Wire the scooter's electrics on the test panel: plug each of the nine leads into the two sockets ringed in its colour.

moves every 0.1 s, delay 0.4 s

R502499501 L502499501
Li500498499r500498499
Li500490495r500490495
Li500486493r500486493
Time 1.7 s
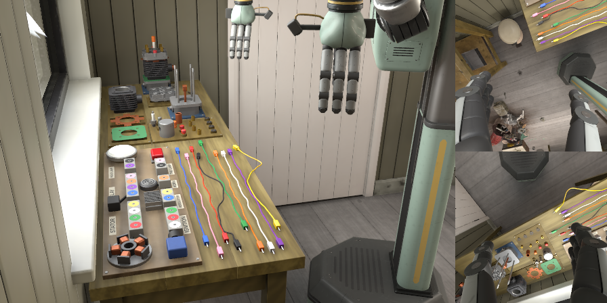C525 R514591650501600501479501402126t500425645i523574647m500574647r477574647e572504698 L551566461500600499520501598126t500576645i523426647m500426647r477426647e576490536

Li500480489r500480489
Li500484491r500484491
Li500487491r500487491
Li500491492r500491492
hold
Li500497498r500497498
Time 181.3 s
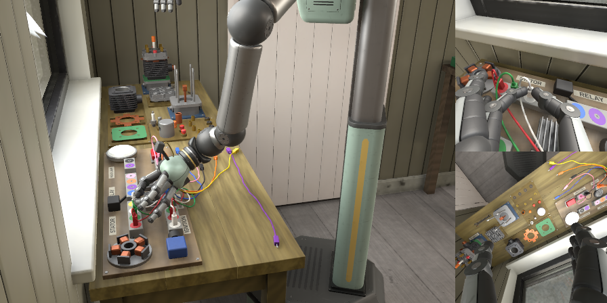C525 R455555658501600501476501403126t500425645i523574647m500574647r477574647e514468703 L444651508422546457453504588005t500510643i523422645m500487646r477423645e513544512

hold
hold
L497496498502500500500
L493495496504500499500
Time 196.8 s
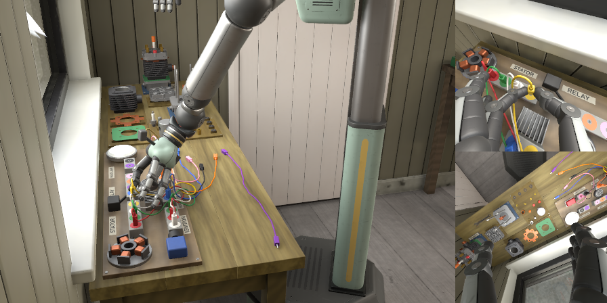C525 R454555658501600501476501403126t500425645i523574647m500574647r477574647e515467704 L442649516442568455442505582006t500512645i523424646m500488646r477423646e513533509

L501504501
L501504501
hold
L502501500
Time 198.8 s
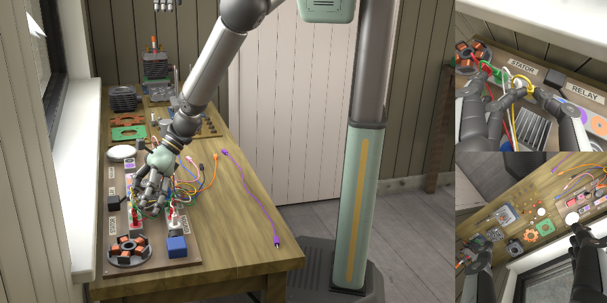C525 R455555658500600501476501403126t500425645i523574647m500574647r477574647e514467703 L441655516443569456442505581005t500510643i523423645m500488646r477422645e509536513

L502497501
L502496501
hold
Lt500481490i500501500m500531482r500501501
Lr500501500
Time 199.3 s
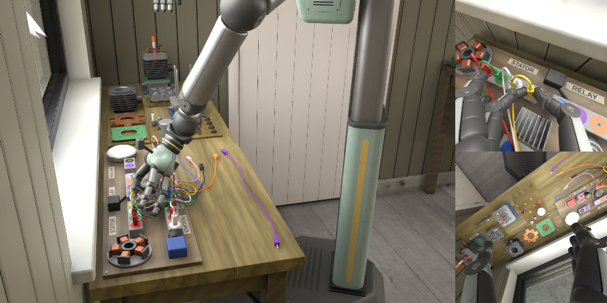C525 R454555658501600501476501403126t500425645i523574647m500574647r477574647e514468703 L441654516444570456442505582005t500511644i523423645m500488646r477422645e510536512

Lt500478488m500534479
Lt500477488i500499500m500535478r500499500
L502498501t500483492i500492497m500528485r500492497
L502499501t500496498i500482490m500511495r500486493
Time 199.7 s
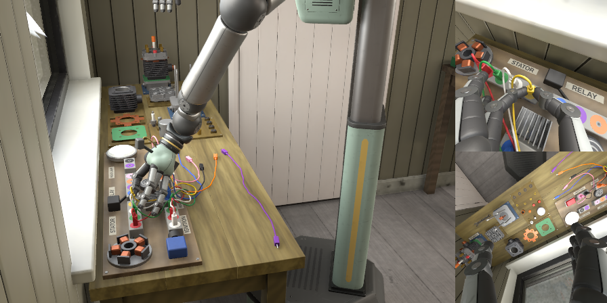C525 R454555658501600501476501403126t500425645i523574647m500574647r477574647e515467704 L441654516444570456443505582005t500511644i523423645m500488646r477422645e510535511

L502497502t500504501i500482489m500498500r500483490
L504493503t500506501i500481487m500497501r500486491
L507486507m500497500r500488491
L510479513501499499500m500498500r500492493
L510473524504497496500t500501500i500498498r500494494
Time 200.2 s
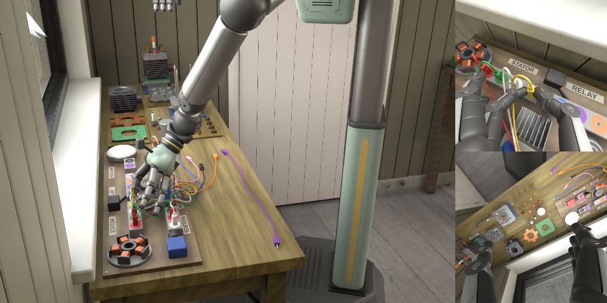C525 R454555658501600501476501403126t500425645i523574647m500574647r477574647e515467704 L441654516444570456443505582006t500512644i523417643m500488646r477417643e510535512

L507468533507494492500m500500499r500496496
L503464532510491489500m500501500
L501464527512490486500i500497498
L507468525514488484500
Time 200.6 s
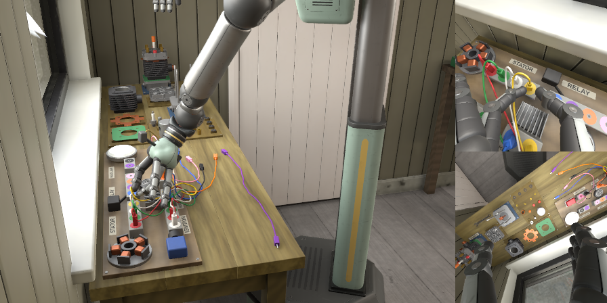C525 R454555658501600501476501403126t500425645i523574647m500574647r477574647e515467704 L444649519445571456442505581014t500517645i523398630m500485647r477402633e513533509

L517473525517486483500i500497497
L524481527519485482500i500499499
L529490528521484483500
L530496530522484484500
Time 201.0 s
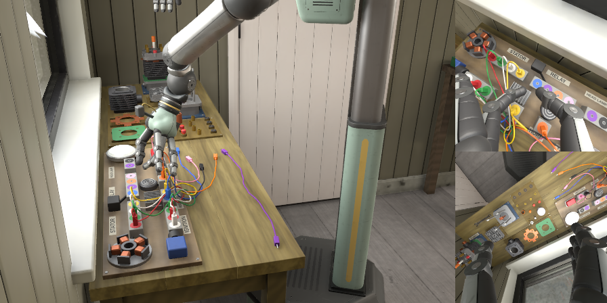C525 R454555658501600501476501403126t500425645i523574647m500574647r477574647e515467704 L446635532460584462434503575014t500517645i523400632m500485647r477398629e512529509

L530498530522484486500
L528501531522483488500
L526503534522483490500
L521505539521482492500
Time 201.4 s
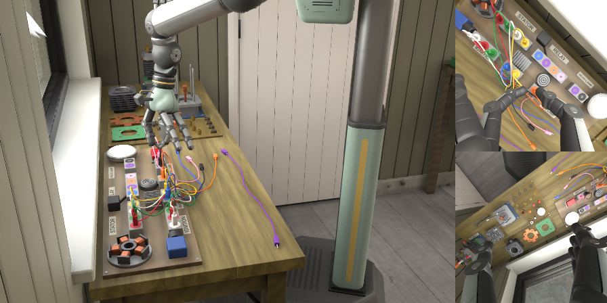C525 R454555658501600501476501403126t500425645i523574647m500574647r477574647e515467704 L455628543488598482420502560014t500517645i523397629m500485647r477398629e510525510

L516507543519481494500
L507511548514481497500e495504503
L498513551507480499500e483509511
L490515552502480500500
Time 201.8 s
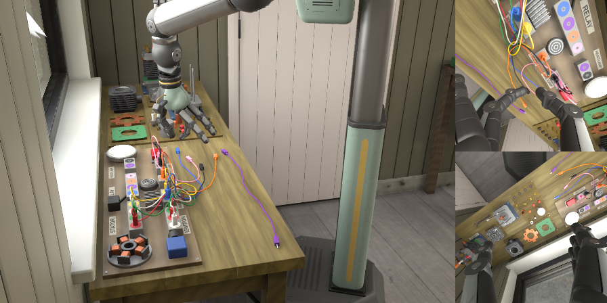C525 R454555658501600501476501403126t500425645i523574647m500574647r477574647e515467704 L467628557506599513408501539014t500517645i523397629m500485647r477398629e515525507

L487518553501481500500
L486520549501483500500
L487522545500485500500
L489522538500488501500
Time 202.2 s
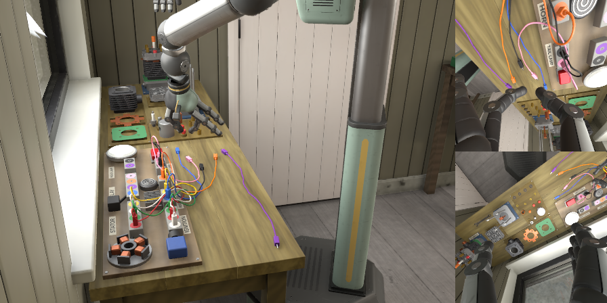C525 R455555658501600501476501403126t500425645i523574647m500574647r477574647e515467704 L469632577504594533401500512014t500517645i523397629m500485647r477398629e513527508

L491521531500491501500
L494518522500494500500
L496514516500497500500
L499508508
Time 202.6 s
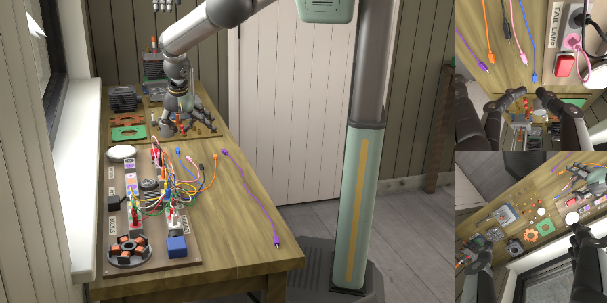C525 R454555658501600501476501403126t500425645i523574647m500574647r477574647e515467704 L463642598496594533401501486014t500517645i523397629m500485647r477398629e501536519

L501503503500499501500
hold
hold
hold
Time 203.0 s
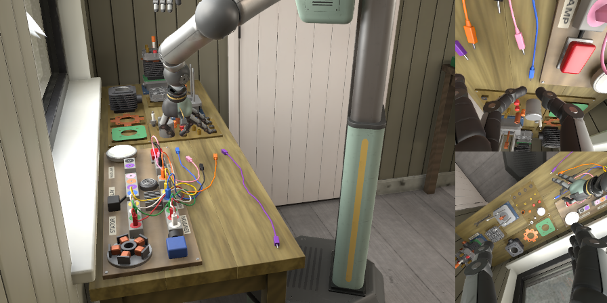C525 R454555658501600501476501403126t500425645i523574647m500574647r477574647e515467704 L459650608493594533403501476014t500517645i523397629m500485647r477398629e495544527

hold
L503504501506501502500t500502500m500498500
L505510501512502503500t500503500m500497500
L507515498516502505500
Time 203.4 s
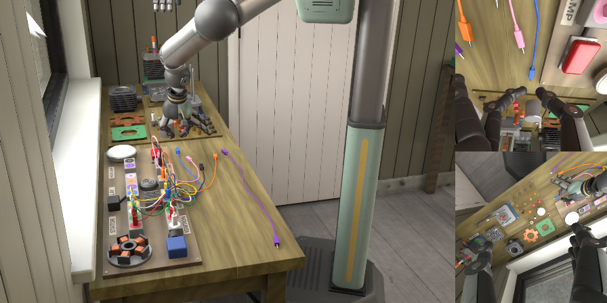C525 R454555658501600501476501403126t500425645i523574647m500574647r477574647e515467704 L459651609492594533403500475014t500517645i523397629m500485647r477398629e495544528

L506516498519503506500
L504518498517503505500
L502517499514502504500
L501514501508501503500e502510504
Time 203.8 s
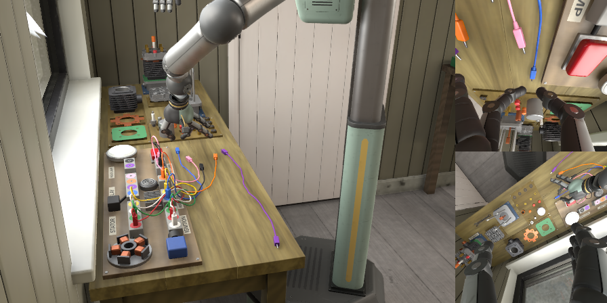C525 R454555658501600501476501403126t500425645i523574647m500574647r477574647e515467704 L460654610490589544403500477017t500518645i523397629m500483647r477398629e499546525

L502510501
L506505502
L512502502
L512500502
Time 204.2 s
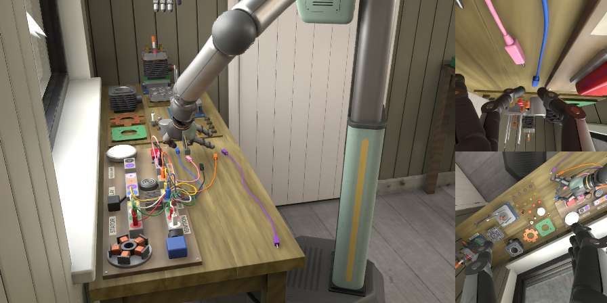C525 R454555658501600501476501403126t500425645i523574647m500574647r477574647e515467704 L462661609487577563402499480020t500520645i523397629m500482647r477398629e505551522

L508500501
L499499500
L493498499
L494503499t500499500
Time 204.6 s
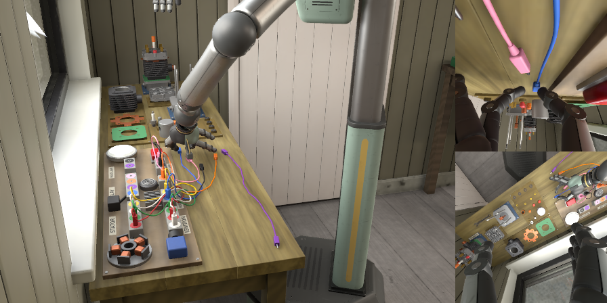C525 R454555658501600501476501403126t500425645i523574647m500574647r477574647e515467704 L464663610486576564402498480020t500520645i523397629m500482647r477398629e506552522

L498508500
L501506501
L502503500500500500500
L502503500
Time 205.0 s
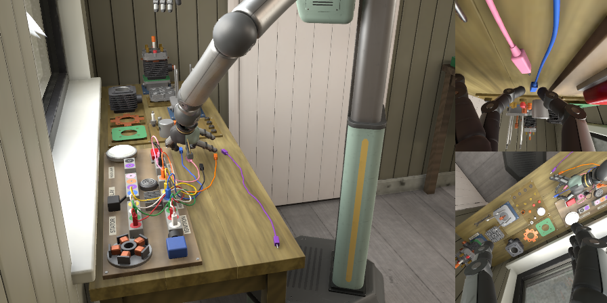C525 R454555658501600501476501403126t500425645i523574647m500574647r477574647e515467704 L463663609486576563402498480020t500520645i523397629m500482647r477398629e506552522

Lt500501500
Lt500498500m500501500
Lt500495500m500505500
L502504500
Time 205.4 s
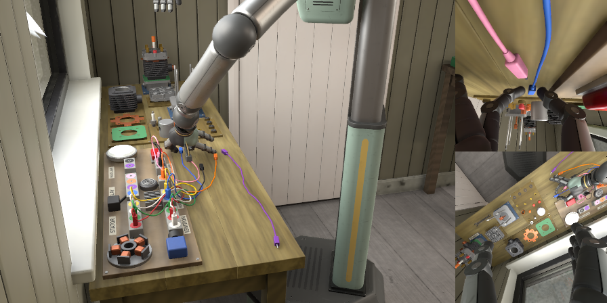C525 R455555658500600501476501403126t500425645i523574647m500574647r477574647e515467704 L463665610486575564402499480019t500519645i523396628m500482646r477398629e505553523

hold
Lt500495500m500505500
Lt500495499m500506498
Lt500485494i500506505m500521490r500502502
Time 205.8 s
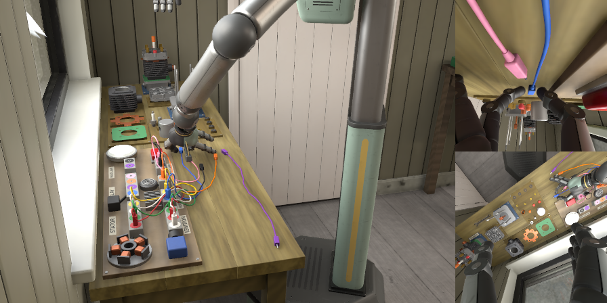C525 R454555658501600501476501403126t500425645i523574647m500574647r477574647e515467704 L462665609486575564402499480017t500518645i523396628m500483647r477398629e505553523

Lt500475488m500533480r500504504
Lt500473485m500534478r500506505
Li500506505r500506505
L502498500t500474486r500506505
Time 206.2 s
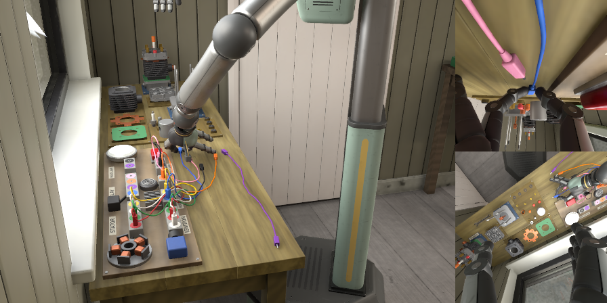C525 R454555658501600501476501403126t500425645i523574647m500574647r477574647e515467704 L462665609485575564402498480010t500516645i523395627m500489646r477398629e505553523

L501488500i500506505r500507505
L496473500497500500500i500506505r500507505
L494460499493500499500t500477488i500506505m500531481r500507504
L493453493488500498500t500481491i500506505m500526486r500507504
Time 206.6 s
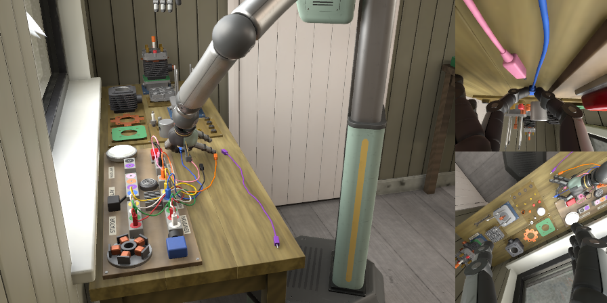C525 R454555658501600501476501403126t500425645i523574647m500574647r477574647e515467704 L462665610486576564402499480005t500514644i523397628m500491645r477404634e505554523

L491453484484500496500t500484493i500507505m500522489r500507504
L489457474481500495500t500481491i500507504m500526485r500507504
L488466465478500495500t500479490i500507504m500530482r500507504e486476504
L488474460477500495500t500476488i500507504m500533479e482479510
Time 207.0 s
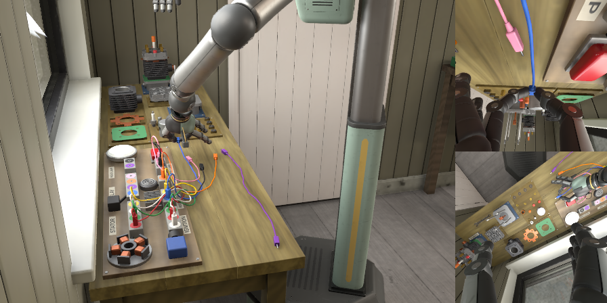C525 R454555658501600501476501403126t500425645i523574647m500574647r477574647e515467704 L460653608487580558402499480005t500513644i523404634m500491645r477411640e505547520

L488480458476500494500t500475487i500507504m500535477r500504502
L489483458475504494500t500476487i500507504
L490487460476511495500i500506503
L490490462477518497500i500505503
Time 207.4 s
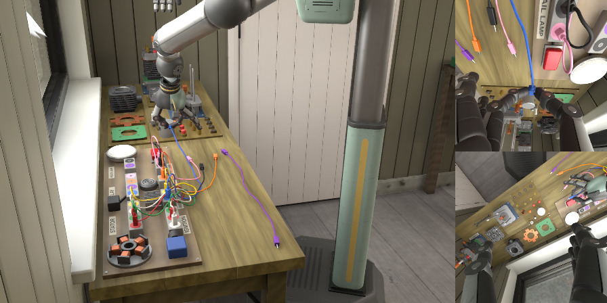C525 R454555658501600501476501403126t500425645i523574647m500574647r477574647e515467704 L455637595492594533402499481005t500513644i523412639m500490646r477419644e502536518

L492492463477522499500e478484523
L493494464478524501500e480475521
L493495465479525502500e484476518
L494497465480525504500t500478489i500501500m500532480r500501500e492486509
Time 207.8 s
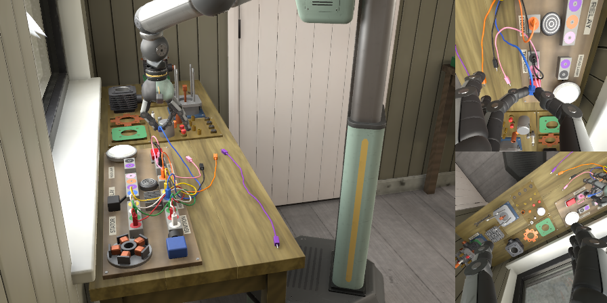C525 R454555658501600501476501403126t500425645i523574647m500574647r477574647e515467704 L449630575501600496400500496005t500513644i523420644m500490645r477422645e492529526

L494498465482526506500t500477488m500533478e500493499
L495499465483527507500t500480490i500501500m500530481e508502489
L495500464484527509500t500482492m500527485
L495503464486527510500t500480490m500530481e526509470
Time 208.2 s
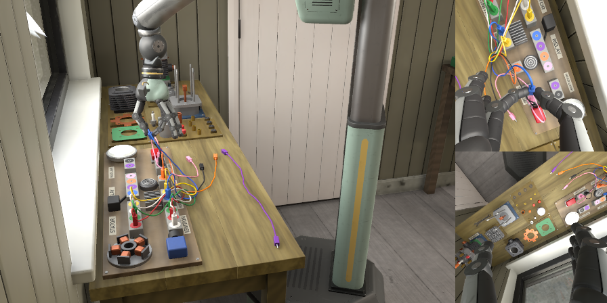C525 R454555658501600501476501403126t500425645i523574647m500574647r477574647e515467704 L446628560493595470404501527005t500513644i523422645m500490645r477422645e487521531

L494505465489525510500t500477488m500534478e536509463
L496510468491523510500t500476487m500535477e542508464
L498514478493518509500e535509473
L499518485494515508500e526510482
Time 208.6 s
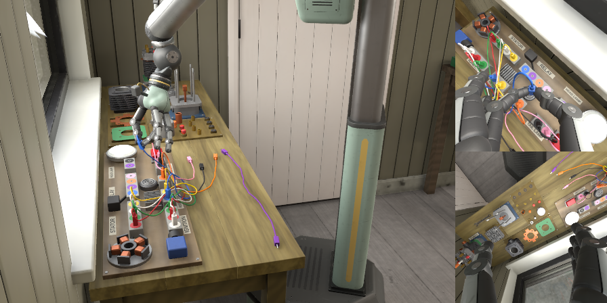C525 R454555658501600501476501403126t500425645i523574647m500574647r477574647e515467704 L442628545467584456422502563005t500513644i523423645m500490646r477423645e491520526

L499522490496513508500e517510489
L500526493497511507500e508516497
L500527497498509506500e500519503
L501524500e496519506
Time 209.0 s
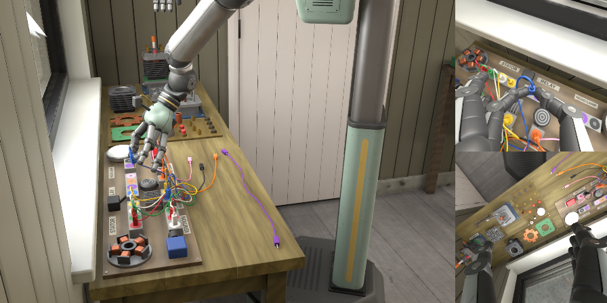C525 R455555658500600501476501403126t500425645i523574647m500574647r477574647e515467704 L440634533445573460444504583005t500513644i523423645m500490645r477423645e506524512

L501517501e494515507
L500508502t500479490m500531481e497509504
L501502502t500485494i500502501m500523488r500502501e498503502
Lt500490496m500516492
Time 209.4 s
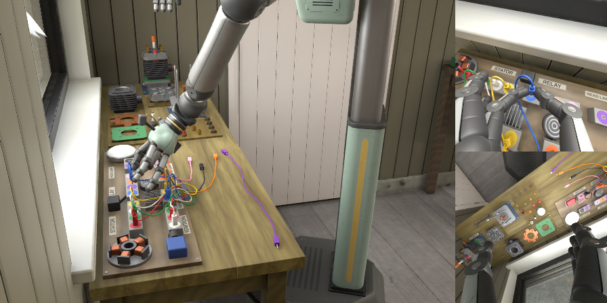C525 R454555658501600501476501403126t500425645i523574647m500574647r477574647e515467704 L439645530434566465457504590005t500513644i523423645m500490645r477423645e510530510

Lt500489495i500501500r500501500
Lt500488495i500499500
Lr500499499
L501499500
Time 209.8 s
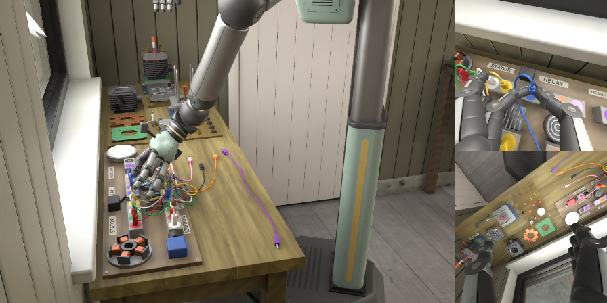C525 R454555658501600501476501403126t500425645i523574647m500574647r477574647e515467704 L439648530433566466457503590006t500513644i523424646m500490646r477423646e509534512

L500500500501500501500
L501501500e502505500
L501502500501500500500e504506499
L502503500
L501504501
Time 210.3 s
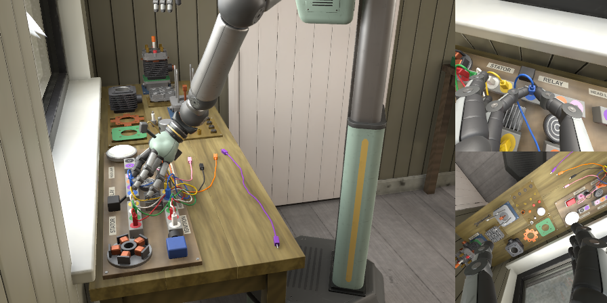C525 R454555658501600501476501403126t500425645i523574647m500574647r477574647e515467704 L439648530433566466457503590006t500514644i523423646m500490646r477424645e509534512

L501504501
L501505501
Lt500486494i500499499m500520490r500499500
Lt500483492m500524487
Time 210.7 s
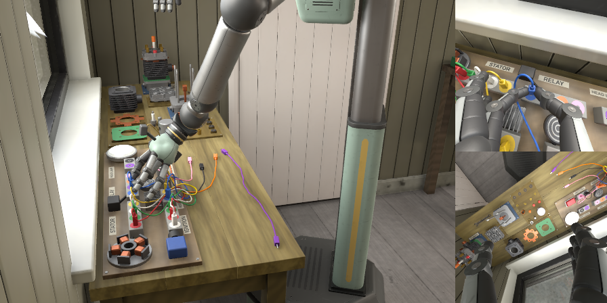C525 R454555658501600501476501403126t500425645i523574647m500574647r477574647e515467704 L439650530433566467457501590006t500514644i523423646m500490646r477423645e510535511

L501502500t500481491m500528485
Lt500479489m500531481
Lt500477488m500534479
L501503501t500476487m500536477
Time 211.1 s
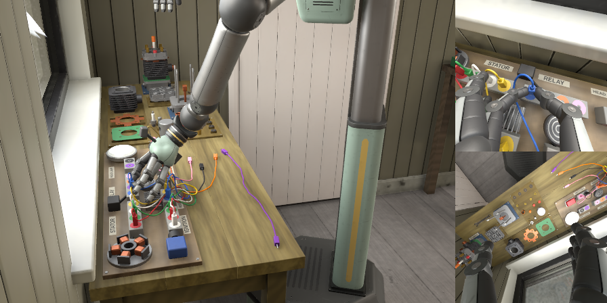C525 R455555658500600501476501403126t500425645i523574647m500574647r477574647e515467704 L439651530433566467457501590006t500513644i523423645m500490645r477423645e510536512

L501505500
L501507500
L501507500
L501509500
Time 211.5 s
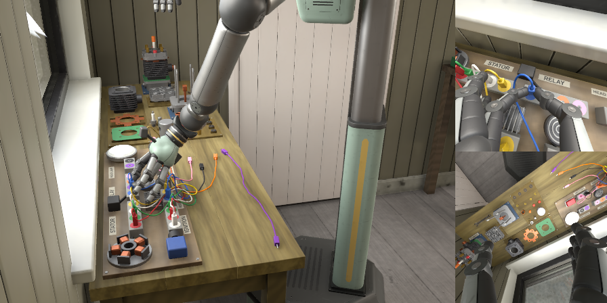C525 R454555658501600501476501403126t500425645i523574647m500574647r477574647e515467704 L439651530432566467457501590005t500512644i523422645m500490645r477422645e510536512

L501511500
L501513500
L500514500
L501512500
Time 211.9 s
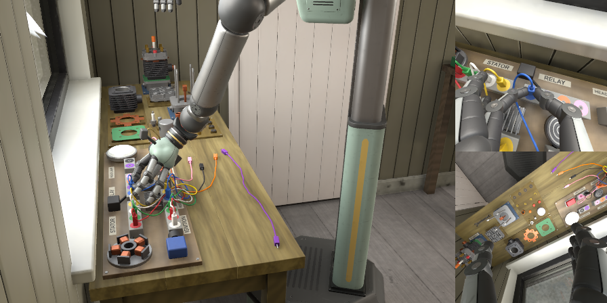C525 R455555658500600501476501403126t500425645i523574647m500574647r477574647e515467704 L439653530432566467457501590005t500512643i523422645m500490645r477422645e509537513

L502512500
hold
hold
L502505500
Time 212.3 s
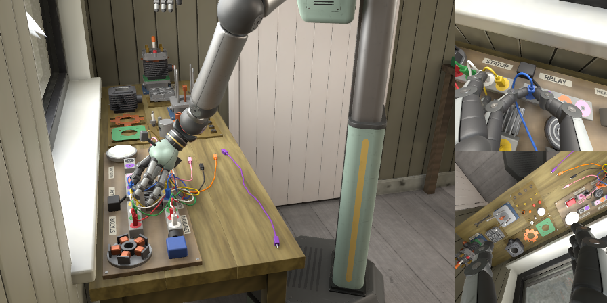C525 R455555659500600501476501403126t500425645i523574647m500574647r477574647e514467703 L439654530432565466456501590005t500511643i523421645m500489645r477422645e508538514

L503500500
L503498500
L503497501
L503497501
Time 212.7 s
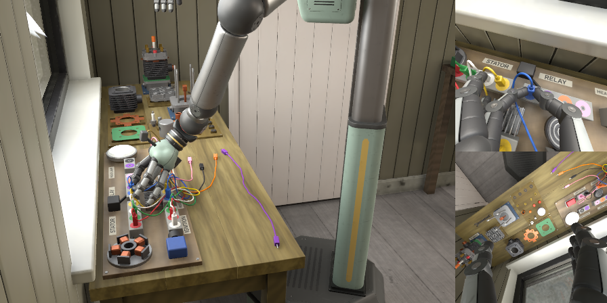C525 R455555659500600501476501403126t500425645i523574647m500574647r477574647e514468703 L439654530432565466456502590005t500512643i523422645m500489645r477422645e508539514

L502497501t500478489i500501501m500533480
Lt500482492i500502501m500528485r500501501
Lt500480490i500501501m500531482
Lt500477488i500501500m500534478r500501500
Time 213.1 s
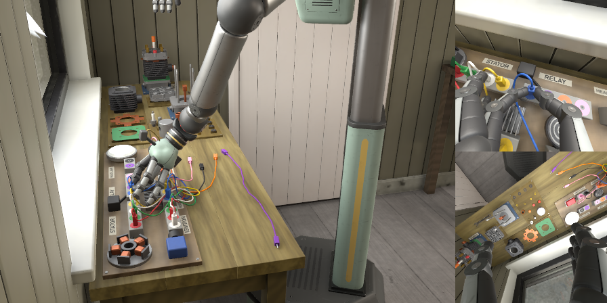C525 R454555658501600501476501403126t500425645i523574647m500574647r477574647e515467703 L439654530433566467457501590005t500512643i523422645m500490645r477422645e509537513

L502498501t500480490i500497499m500531482r500497499
L502499501t500490496i500487493m500517492r500487493
L502498501t500501500i500480488m500501499r500480488
L503496501t500504501i500482488m500496501r500482488
L506490504t500504501i500487490m500495501r500487491
L511481509i500491493r500490492
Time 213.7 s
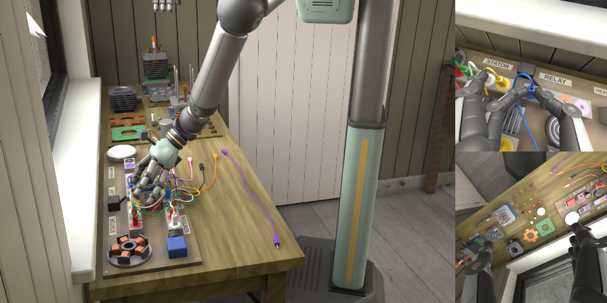C525 R454555658501600501476501403126t500425645i523574647m500574647r477574647e515467704 L439653530433566467457501590005t500512644i523422645m500490646r477423645e509537513

L512475517501498499500
L509473525501494498500m500499500
L507474529501492497500m500501500r500496496
L505476524502491496500m500501500r500495495
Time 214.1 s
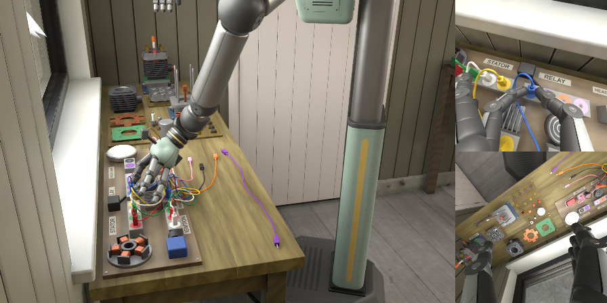C525 R454555658501600501476501403126t500425645i523574647m500574647r477574647e515467704 L440652530433566467457501590012t500516645i523403633m500486647r477403634e510536512

L504478516503491496500r500494494
L504479512503490496500r500496497
L505480510502490496500
L508482507502489496500r500499499
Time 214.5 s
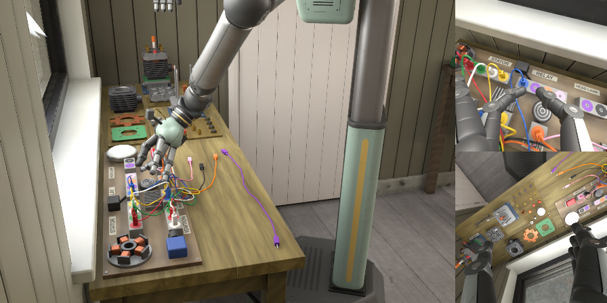C525 R455555658500600501476501403126t500425645i523574647m500574647r477574647e515467704 L444641540437568464451501587015t500517645i523397629m500484647r477400632e512533510

L514488501503488496500r500501500
L519493497503488495500r500501501
L522495496503489495500e489493506
L524494495504488496500e485479507
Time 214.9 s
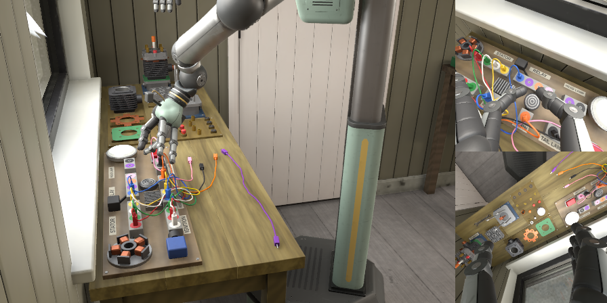C525 R454555658501600501476501403126t500425645i523574647m500574647r477574647e515467704 L445632545446573459440500580014t500517645i523397629m500485647r477397629e508536513

L531495490506482495500e488472503
L539498485508477493500e500477494
L544500482510475493500e515485485
L545501479511475495500e527489479
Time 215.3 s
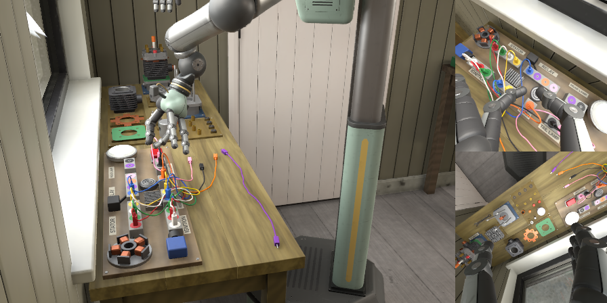C525 R454555658501600501476501403126t500425645i523574647m500574647r477574647e515467704 L452628545457579455428501569014t500517645i523397629m500485647r477397629e504536517

L545502477511476496500
L544503475511478497500
L544506471510480498500
L545508467508483499500
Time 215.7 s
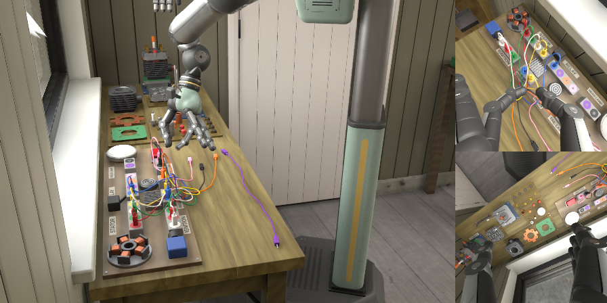C525 R454555658501600501476501403126t500425645i523574647m500574647r477574647e515467704 L470628538481587456408500540014t500517645i523397629m500485647r477397629e508525511

L546510464505490499500
L547513460502496499500
L547515459e555489491
L547516459500500501500
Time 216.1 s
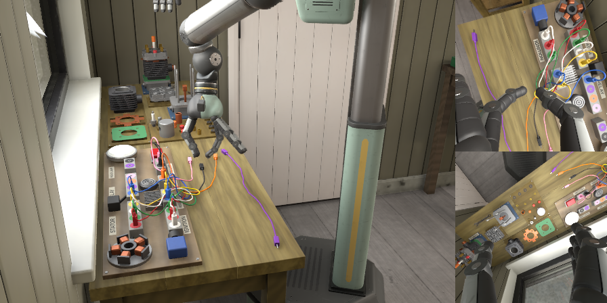C525 R454555658501600501476501403126t500425645i523574647m500574647r477574647e515467704 L487630527496593465401500512014t500517645i523397629m500485647r477397629e524522502

L544518461
L541520464
L534521470e517496500
L526520477e503498500
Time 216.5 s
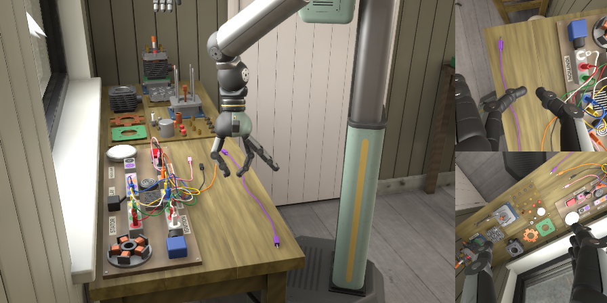C525 R454555658501600501476501403126t500425645i523574647m500574647r477574647e515467704 L509637508500595469400501502014t500517645i523397629m500485647r477397629e554516495

L519516484e491495500
L513512490e486495500
L507506496e490498500
hold
